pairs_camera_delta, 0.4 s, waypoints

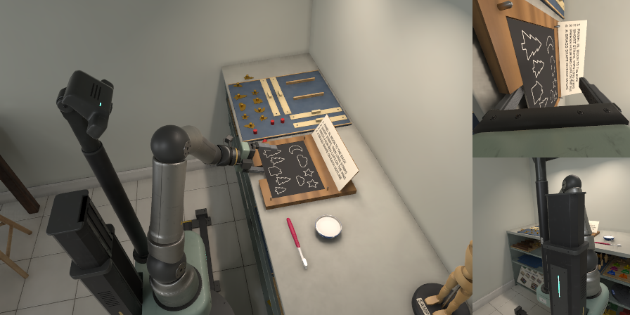R 121 6 1317, 95 7 30, 26 -72 -65, 105. Base. Camera 1010, -8 -70 -71

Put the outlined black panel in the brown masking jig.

position x=-29 y=-12 z=-18 rotation rx=-0.1 ry=-0.3 rz=+0.0 grip=+1 | base forward=+0 left=+0 turn_left=+0.0
